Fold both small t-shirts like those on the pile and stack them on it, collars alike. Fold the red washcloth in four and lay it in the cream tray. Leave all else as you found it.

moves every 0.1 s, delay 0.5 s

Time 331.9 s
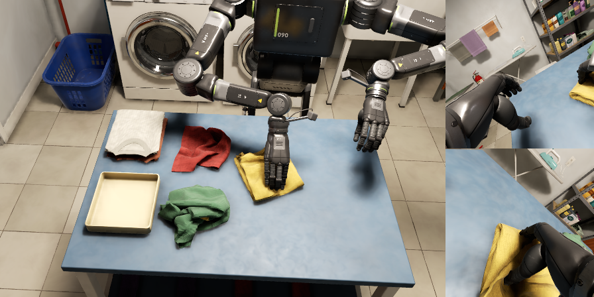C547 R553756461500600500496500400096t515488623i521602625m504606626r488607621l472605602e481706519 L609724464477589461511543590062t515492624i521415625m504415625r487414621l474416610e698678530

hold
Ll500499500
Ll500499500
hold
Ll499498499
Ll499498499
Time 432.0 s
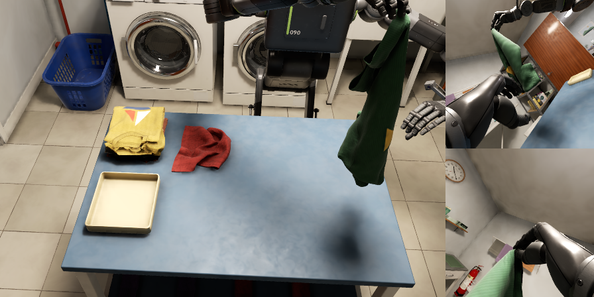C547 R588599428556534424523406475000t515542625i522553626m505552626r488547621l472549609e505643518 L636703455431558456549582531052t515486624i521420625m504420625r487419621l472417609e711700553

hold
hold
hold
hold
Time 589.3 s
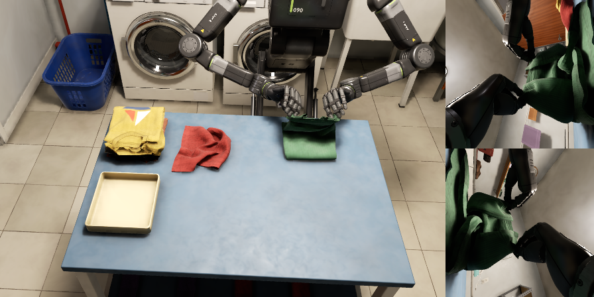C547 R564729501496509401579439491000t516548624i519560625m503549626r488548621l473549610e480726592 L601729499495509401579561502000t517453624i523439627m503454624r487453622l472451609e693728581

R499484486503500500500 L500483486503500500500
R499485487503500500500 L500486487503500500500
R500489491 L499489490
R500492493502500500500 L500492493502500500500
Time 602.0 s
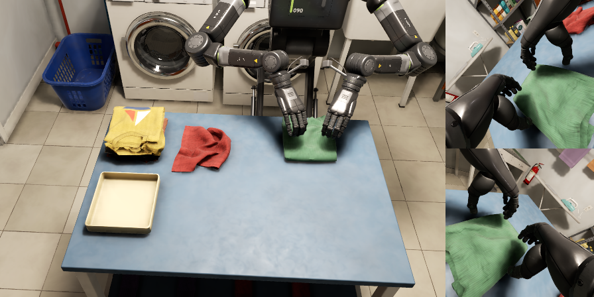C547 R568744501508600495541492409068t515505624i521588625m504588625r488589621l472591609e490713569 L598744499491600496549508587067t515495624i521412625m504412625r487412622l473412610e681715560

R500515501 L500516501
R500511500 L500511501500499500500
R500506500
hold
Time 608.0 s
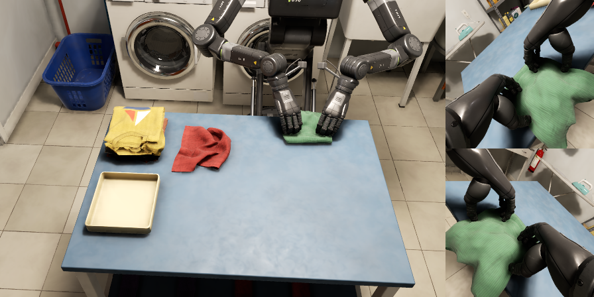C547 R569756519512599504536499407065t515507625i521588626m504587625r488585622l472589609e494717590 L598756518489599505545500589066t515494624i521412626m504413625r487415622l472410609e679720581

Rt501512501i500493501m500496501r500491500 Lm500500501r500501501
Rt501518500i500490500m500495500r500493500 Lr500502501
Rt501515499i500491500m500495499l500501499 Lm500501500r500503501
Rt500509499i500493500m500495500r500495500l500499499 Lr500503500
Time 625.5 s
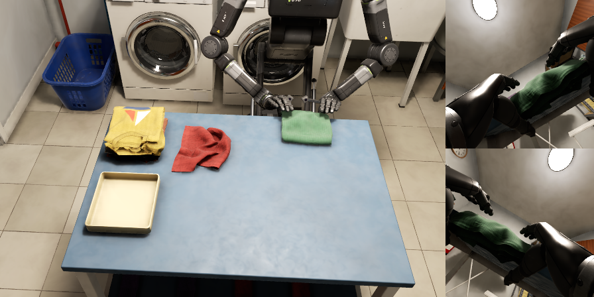C547 R567763533519516403508401486096t515488623i521606624m504606625r488607622l472604602e500747626 L601763531471515405509599513096t515512623i521395624m504394625r487394622l473399604e676748618

Rt500503500i500497500m500495500r500496500l500495502 Lt500494500m500506500r500504500
Rt500504500i500496500m500495500r500496500l500495502 Lt500495500i500496498m500506500r500504500l500505501
Rm500495500r500496500l500494501 Lt500494500i500496498m500506500r500504500l500505501
Rt500503500i500497500m500495500r500496500l499496500 Lt500494500i500496498m500505500r500504500l500503500
Rt500503500i500496500m500495500r500496500l499498500 Lt500494500i500491497m500505500r500504500l499499499
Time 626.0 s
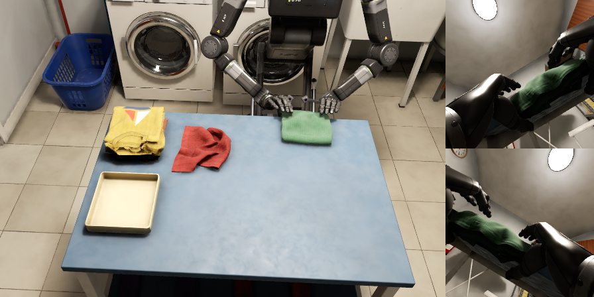C547 R567763533519516403508401486085t515498625i521595626m504600625r488601622l473594607e500747626 L601763531471515405509599513082t515501624i521405627m504402625r487399622l473408608e676748618

Rt500503500m500495500r500496500l499501499 Lt500495500m500505500r500504500l499497498
Rt500503500i500496500m500495500r500496500l499503498 Lt500495500i500492498m500505500r500504500l499497498
Rt500503500i500497500m500495500r500496500l499503498 Lt500495500m500505500r500504500l499497498
Rt500503500i500496500m500495500r500496500l499507498 Lt500495500m500505500r500504500l499492498
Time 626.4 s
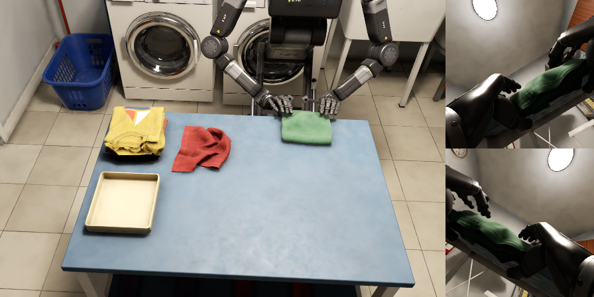C547 R567763533519516403508401486076t515501625i521592626m504594625r488596622l473585610e500747626 L601763531471515405509599513073t515495624i521405627m504409625r487404622l474417611e676748618

Rt500504500i500496500m500495500r500496500l499508498 Lt500496500m500505500r500504500
Ri500496500m500495500r500495500 Lt500496500m500505500r500505500
Rt500504500i500496500m500495500r500495500 Lm500505500r500505500
Rt500504500i500496500m500495500r500495500 Lt500497500m500505500r500505500
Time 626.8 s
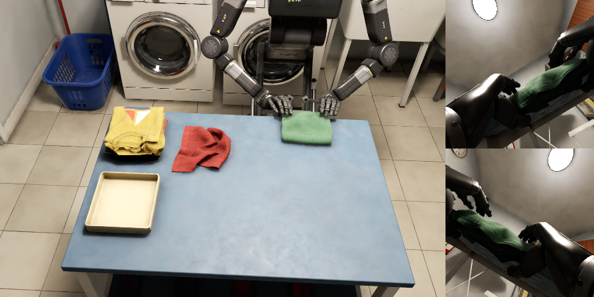C547 R567763533519516403508401486067t515505625i521587626m504588625r488591622l473582611e500747626 L601763531471515405509599513067t515489624i521398625m504415625r487409622l473418611e676748618

Rt500504500i500495500m500495500r500495500 Lm500505500r500505500
Rt500504500i500495500m500495500r500495500 Lt500498500m500504500r500505500
Rt500504500i500495500m500495500r500495500 Lt500498500m500504500r500505500
Rt500504500i500494500m500495500r499495500 Lt500498500m500504500r500505500
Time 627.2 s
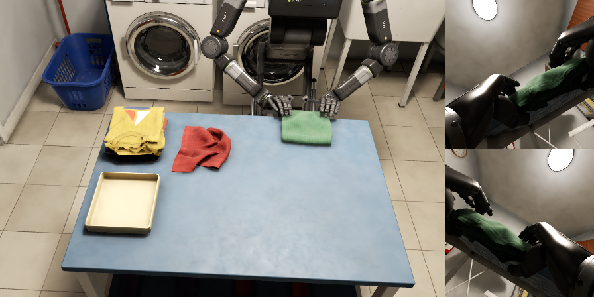C547 R567763533519516403508401486058t515509625i521582626m504581625r488585622l472590609e500747626 L601763531471515405509599513060t515484624i521397625m504421625r488415622l472410609e676748618

Rt500504500i500494500m500495500r499495500 Lt500498500m500504500r500505500
Rt500504500i500494500m500495500r500495500 Lt500498500m500505500r500505500
Rt500504500i500493500m500495500r500495500 Lt500498500m500505500r500505500
Rt500504500i500493500m500495500r500494500 Lt500498500m500505500r500505500
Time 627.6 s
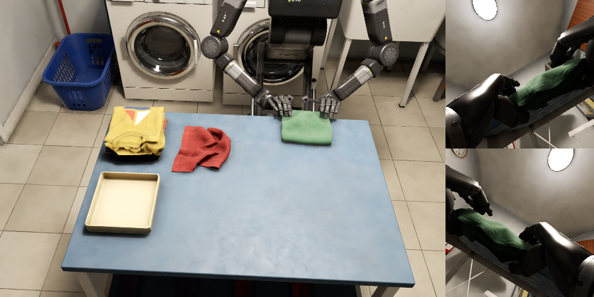C547 R567763533519516403508401486045t515514625i521575626m504574625r488578622l472590609e500747626 L601763531471515405509599513055t515482624i521397625m504427625r488422622l472410609e676748618

Rt500505500i500492500m500495500r500494500 Lt500502500m500505500r500505500
Rt500500499i500491499m500494500r500494500 Lm500506500r500506500
Ri500490499m500494500r500494500 Lm500506499r500506500
Ri500495498m500493499r500494500 Lt500501500m500507499r500506500
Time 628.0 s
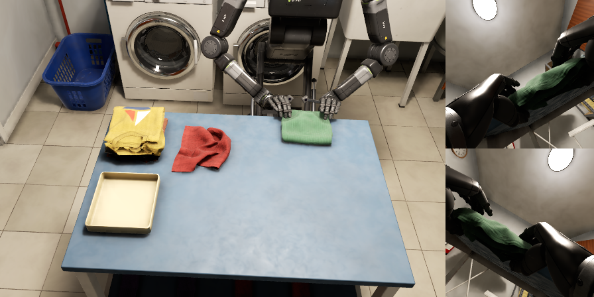C547 R567763533519515403508401486036t515518625i521569626m504569626r487572622l472590609e500747626 L601763531471515405509599513052t515481624i521397625m504432625r488428622l472410609e676748618

Rt500501500m500493499r500494500 Lt500501500m500508499r500506500
Rm500492499r500494500 Lt500492499i500504501m500505498r500487500
Rt500509499i499491498m500495498r500494500 Lt502474494i500514503m500509495r500484500l500501500
Rt502528493i499482494m500491495r500495499l500499500 L500501500t504458485i499523504m500514493l500502501
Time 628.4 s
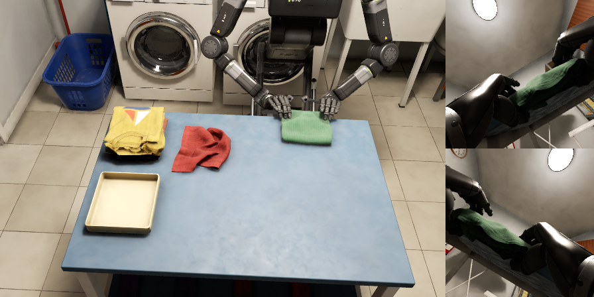C547 R568763533519515403508401486032t515517624i521565627m504564627r487564622l472590609e500747626 L601763531471515405509599513052t515483624i521397625m504435626r488436622l472410609e676748618

Rt504544484i499474490m500486493l501498501 Lt505456481i499522501m500517492r500496499l500503501
Rt505547481i499471488m500484493r500497499l501498501 Li500514500
R500501501m501484493l501497501 Lt505459481i500508498m501521492r500502500l500501500
Rt504547479i495470487m501483492r500496500l500499500 Lt507449476i500514493m503534490r500507500
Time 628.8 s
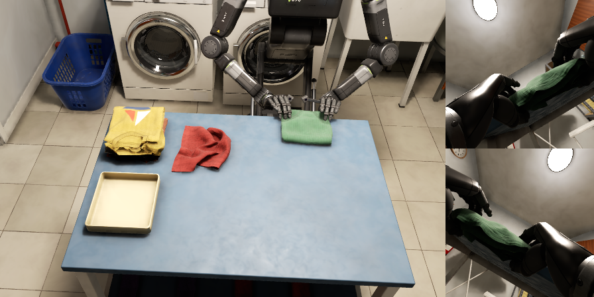C547 R568763533519515403508401486030t515518624i521564626m504562627r487557622l472590609e500747626 L601763531471515405510599513041t515478624i521409628m504434627r488425622l472411609e676748618

R500501501t505547479i499468487m502481492r501494497 L501496501r500512500
Rt505548479r501493497 Lt507448475m503534489r500513500l500501500
R500501501t505548478i498467486m501480492r501493497 Lt507446472r500510500
Rt505550477i498466485m500479491r501494498 Lt507445472i500508498m504533486r500506500
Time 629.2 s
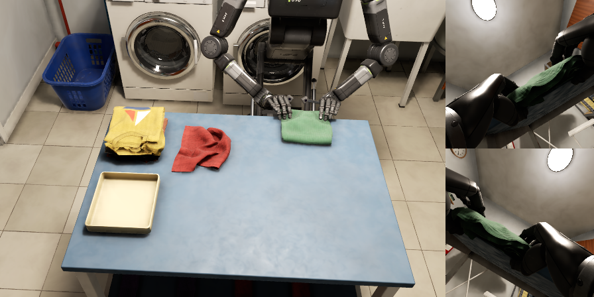C547 R568763533519515403508401486027t515521624i520564626m503562626r487556622l472587610e500747626 L600764531471515405510599513030t515474623i520427629m503432627r488424621l472413610e676748618

R500501503m501479491 L500497500l500501500
R500501504t506551477i498466485m502479491 L500497502t506445472
R500502505i498465485m501478491 L500497503t507444471i500509497r500503500
R501502507t506552476m501478490r501494497 L500497504l500501500
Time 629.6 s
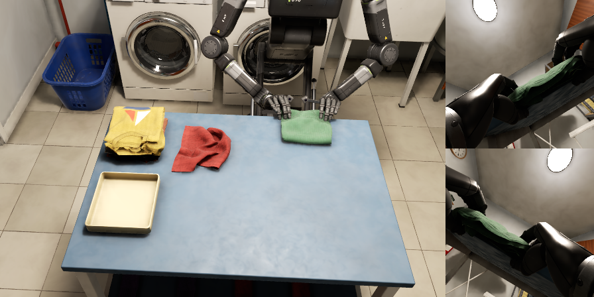C547 R567763533519514403508401487027t515520624i521563627m504562627r487554621l472584611e500747626 L601764532472514405510599512028t515476625i520432624m503434631r488438622l472414610e676748618

R500502508t506553476i497464484m504478490 L500497506t507443471i500510497
R501502509m502477489 L500498508i500509497
R502502511l500504499 L501498509t507443470
R502502513t505554475r500496498 L501497511t507442470i500510497m504534484r500503499
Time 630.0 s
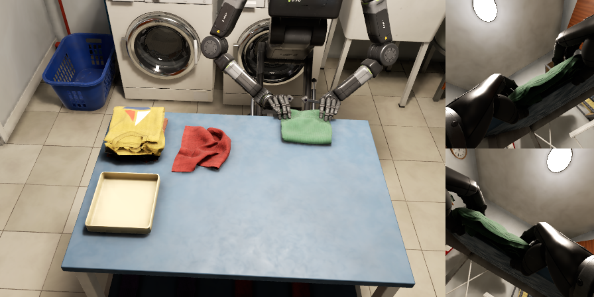C547 R567763533519514403508401487027t515519625i522562628m501560628r488553622l472584611e500747626 L601764532472514405510599512028t515476626i520432624m502434632r487439622l472415610e677748619

R501502514t506555475i497463483m503477489 L501497512
R501502516m505477489 L500496514r501504499
R501501517t506555474m505476489r501495498 L500496516
R501501519t506555474i497461483m505475489 L500496517t507442469
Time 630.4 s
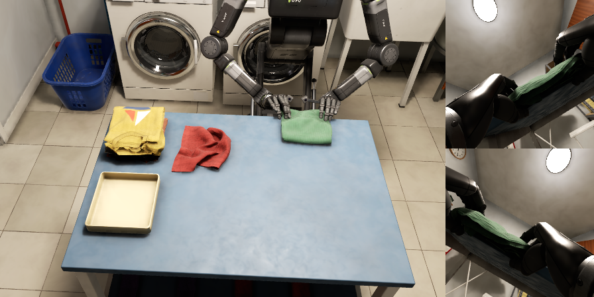C547 R567762533519513403508401488027t516519625i522562628m502560628r488553621l472585611e500747626 L601764532472514405510599512027t515475626i520432624m501433632r487439623l472416610e677748619

R501500519i497461482 L500495518
R501500519t506556473m505473487 L500495518
R502499518i496460482 L499495517
R502499518 L500494513t507444470r500504499
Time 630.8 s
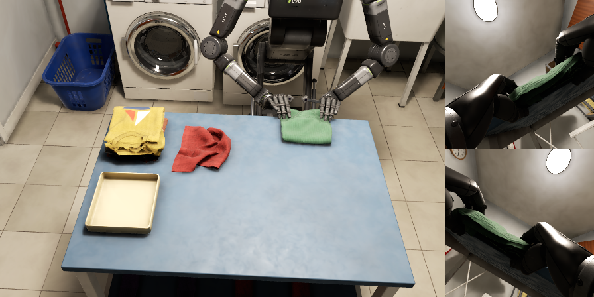C547 R567763534519513403508401488027t515519625i521562628m500561629r487553621l472588610e500747627 L601764533472514405509599512027t515475626i520432624m503433632r487440623l472416610e677748620

R501500511t506551474 L499500508t505465477i500508498r500503499
R500504503t505537479 L500504502i500513497m502527486
R500501498r500499500 L500503500t503470479
R500499499t505538478m504479489
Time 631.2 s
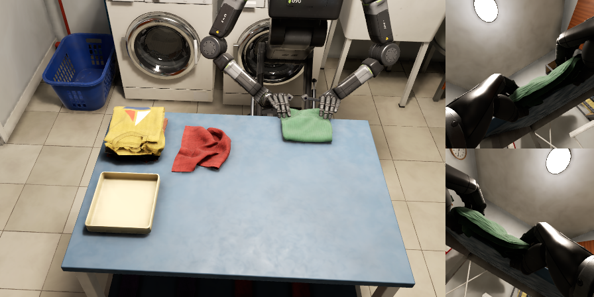C547 R568762537519513403508401488019t516525625i522559628m501558630r488551620l472588610e499747629 L601762536472513405509599511002t517454622i520436623m504439631r488442622l472416610e679748621

R500498500 L500502502i501515496
R500497501r500499500 L500502503
R500497500 L500501503t503470479
R500497500m504479488
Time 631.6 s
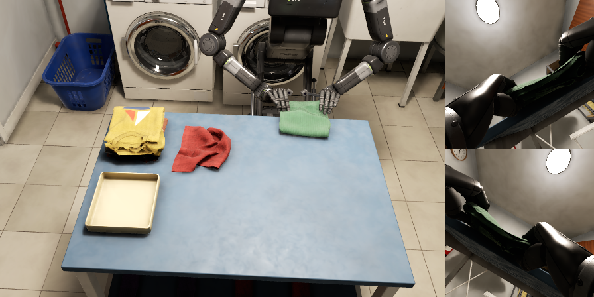C547 R568762541519515403508401486002t516537622i522555627m502554628r488548619l472588610e498747631 L601761539471514405509599512000t519449620i520430624m503441630r488445621l472416610e679748623

R500498500r500499500 L501500501
hold
hold
Rr500499500
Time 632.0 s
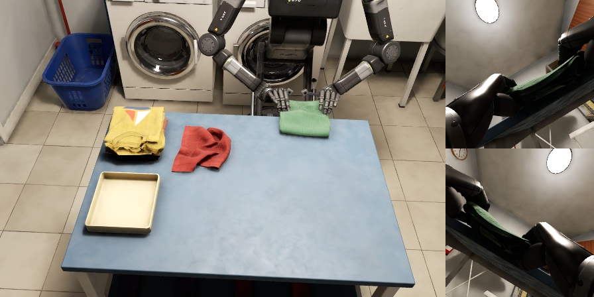C547 R568761541519516403508401486002t516537622i522555627m502554629r488546619l472588610e497747631 L601760540471515405509599512000t519449620i520429625m503442630r488445621l472416610e680748623

Lt499474481
R500499500 L500499500t498476483m502512493
Rr500499500
hold
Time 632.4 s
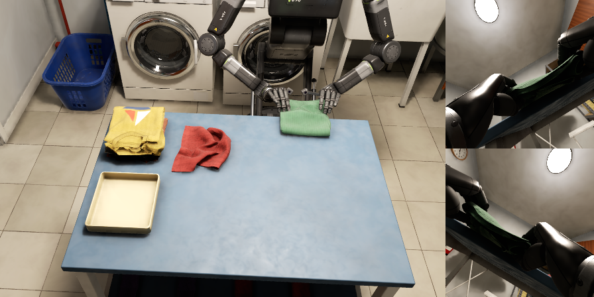C547 R568761541519516403508401486002t516537622i522554627m503554629r488546619l472588610e497747631 L601760540471515405509599513000t523446619i520428625m503449627r488445621l472416610e681748623

Lm501505497
Rr500499500
hold
hold
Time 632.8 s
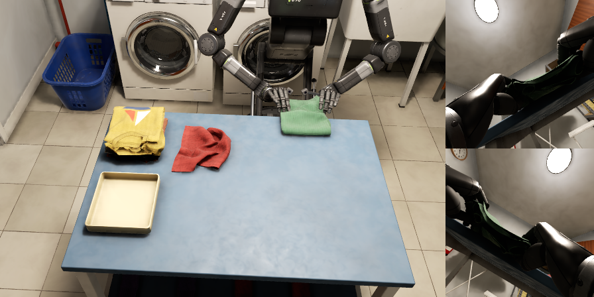C547 R568761541519516403508401486002t516537622i522554627m503554629r488544619l472588610e497746632 L601760540471515405509599513000t525442617i520426625m505461621r488445621l472416610e681748623

Rr500499500
hold
Rr500499500
Rr500499499
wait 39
R500496499 L500496499
R500492499 L500492499501500500500
R500486499501500500500 L500487499502500500500
R500483499502500500500 L500483499503500500500
R500477498505500500500 L500477498504500500500
R499474497507500500500 L500473497507500500500
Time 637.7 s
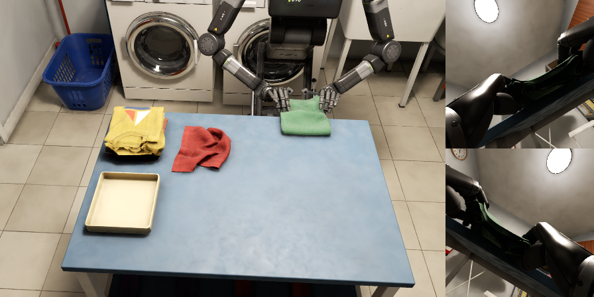C547 R568760541519516403508401486002t516537622i522554627m503554629r488542618l472588610e497746632 L601760540471515405509599513000t525442617i520426625m505461621r488445621l472416610e681748623

R500472496509500499500 L500472496509500500500
R499472494511500499500 L500472494512500500500
R500474493513500499500 L500475493513500499500
R500476492513499499500 L500476492514500500500
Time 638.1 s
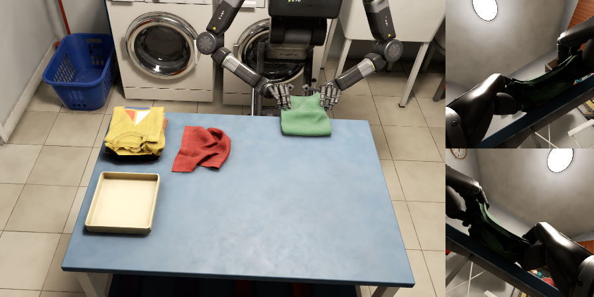C547 R568754541519519404508402482002t516537622i522554627m503554629r488542618l472588610e494745632 L601754539472519406510598517000t525442617i520426625m505461621r488445621l472416610e683746624

R500478492514499499500 L500478492514500500500
R499479492514500500500 L500478492514500500500
R499479492514500500500 L499479492514500499500
R500479492513500499500t505539477 L500479492514500499500
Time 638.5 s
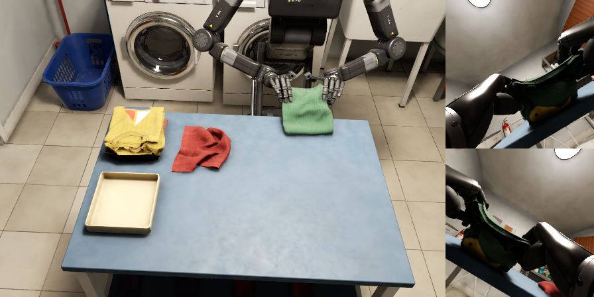C547 R568744539519532407507405468002t516537622i522554627m503554629r488542618l472588610e491744634 L601744537472532410510595531000t525442617i520426625m505461621r488445621l472416610e686745626

R500479492514500499500 L500479492514500499500
R500479492514500499500e494485469 L500478492514500500500e503486468
R500478492514500500500e495483467 L499478492514500500500
R500479492514500500500 L499480493514500499500
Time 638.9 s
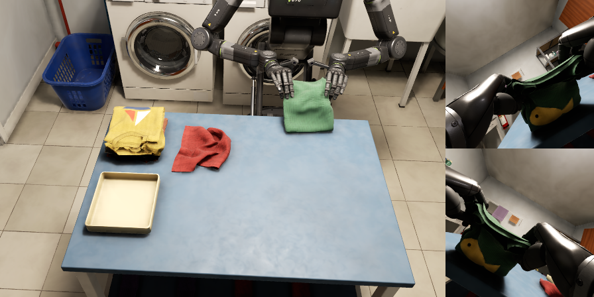C547 R568737536520549415507413451002t516537622i522554627m503554629r488542618l472588610e490742632 L601737535472549417511587548000t525442617i520426625m505461621r488445621l472416610e686745624

R500479493515500500500 L500480493514500499500
R500479493515500499500 L500479493515500500500
R500480494514500499500t505540477 L500479493514500500500
R500480494514500499500 L499479493514500500500i500519495
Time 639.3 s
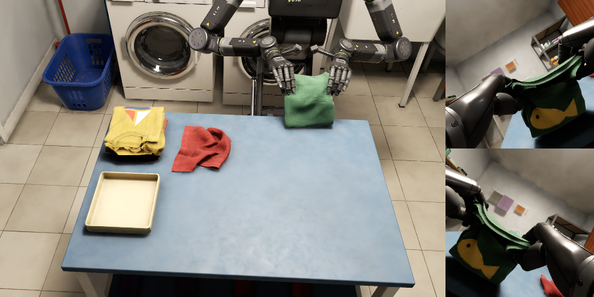C547 R567729534521563425505423437002t516537623i522554627m503554629r488542618l472588610e488737621 L601729532472563428511577563000t525442617i520426625m505461621r488445621l472416610e687740612

R500479493514499500500 L499480494514500499500
R500479493514499500500 L500479494515500499500
R500479494514500499500 L500479494514500499500
R500479494514500499500 L500478494514500500500
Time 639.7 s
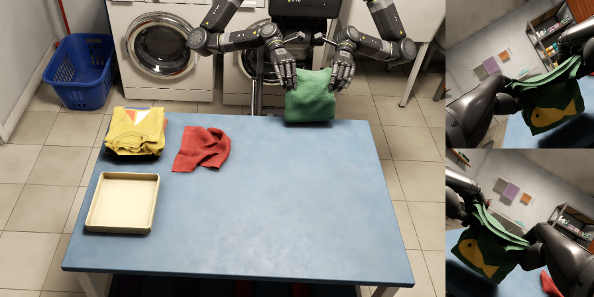C547 R567722531521576439505436423002t516536623i522554627m503553629r488542618l472588610e488731609 L601722530473576441512564576000t525442617i520426625m505461621r488445621l472416610e685734600

R500478495514500499500 L500478494514500500500e489477473
R500477495514500500500e509475473 L500477495514500500500
R500477496514500500500 L501477495514500499500
R499476495514500500500 L501477496514500499500
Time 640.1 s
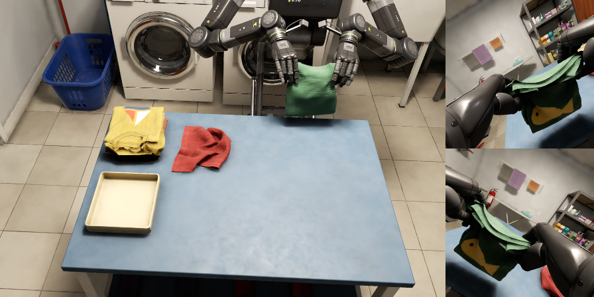C547 R567715529522586454505452413002t516536623i522553627m503553629r488542618l472588610e491724598 L600715528474586456512548587000t525442617i520426625m505462621r488445621l472416610e681727589

R499479497512500499500 L501479496512500499500t497479484
R499482497510500499500 L500481498510500500500
R500487499507500500500 L500486499507500500500
R500489500505500500500 L501489500505500500500
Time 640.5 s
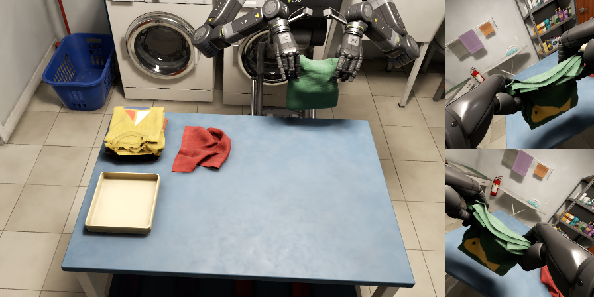C547 R567707527523593471504469405002t516536623i522553626m503553628r488542618l472588610e494715588 L600707526474593473513531594000t525441617i520426625m505462620r488445621l472416610e676718579

R500493501503500500500 L501494500
L500496501501500500500
hold
hold
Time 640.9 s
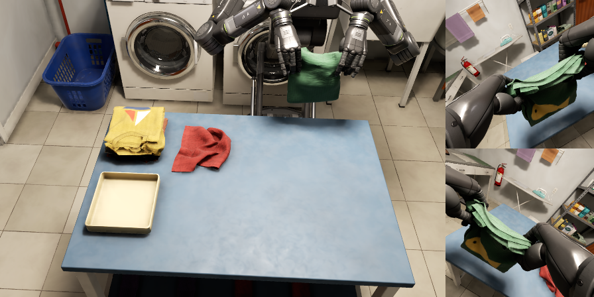C547 R567700526524596485504484401002t516536623i522553626m503553628r488542618l472588610e498708582 L601700525475596488513516598000t525441617i520426625m505462620r488445621l472416610e671711573

hold
hold
hold
hold
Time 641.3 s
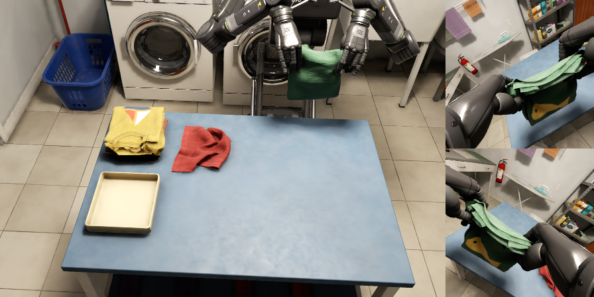C547 R567699526524596487504486401002t516536623i522553626m503553628r488542618l472588610e499707581 L601699525475596489513514598000t525441617i520426625m505462620r488445621l472416610e670710572

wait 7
B501496500
B502489499
B504481499
L496499500 B506474498
B507466497
B508460497
B509454497
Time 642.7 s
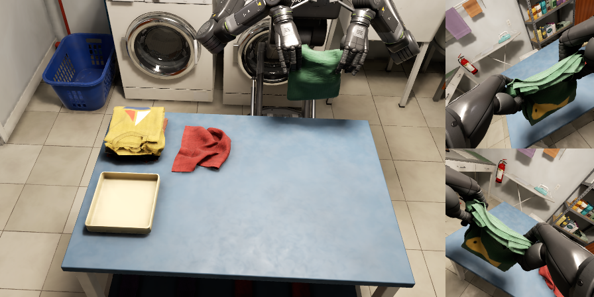C547 R566699526523596487504486401002t516536623i522553626m503553628r488542618l472588610e497707581 L600699525475596489513514598000t525441617i520426625m505462620r488445621l472416610e669710572

B510449496
B511445496
B512440496
B513437495
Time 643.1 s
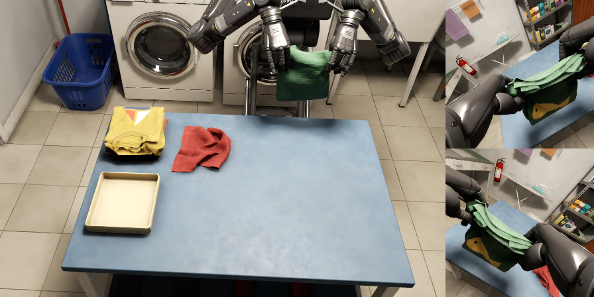C547 R551699524524596487503486401002t516536623i522553626m503553628r488542618l472588610e483707579 L584699522475596490514514598000t525441617i520426625m505462620r488445621l472416610e654710569

B513433495
B514431495
B514431495
B514430494
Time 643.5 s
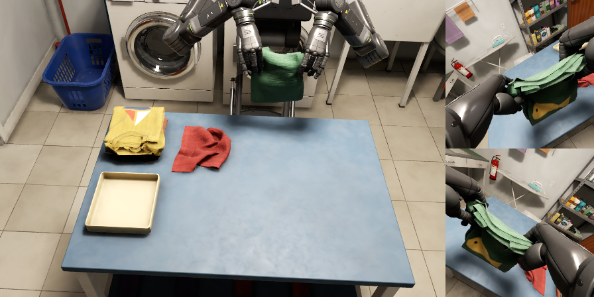C547 R530699521523596487503486401002t516536623i522553626m503553628r488542618l472588610e459707577 L563699519475596490515514598000t525441617i520426625m505462620r488445621l472416610e630710565

B514430495
B514432495
R500499501 B513435495
B512438495
